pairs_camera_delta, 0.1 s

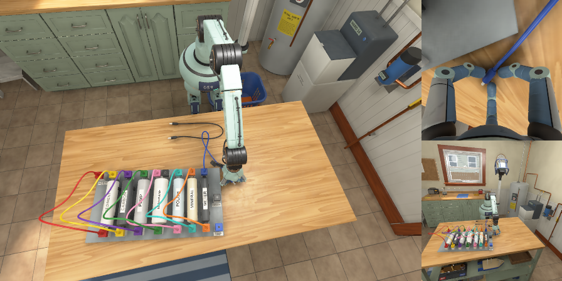R 98 183 952, 3 51 86, 76 -57 31, 26, tips 0 -21 133, 18 10 132, -18 11 132. Base. Camera 937, 4 -44 -90

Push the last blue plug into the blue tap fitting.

position x=+0 y=+2 z=+2 rotation rx=+0.4 ry=+0.0 rz=+0.0 grip=+1 thumb thumb_x=+0 thumb_y=+0 thumb_z=+0 index index_x=+0 index_y=+0 index_z=+0 middle middle_x=+0 middle_y=-1 middle_z=+0
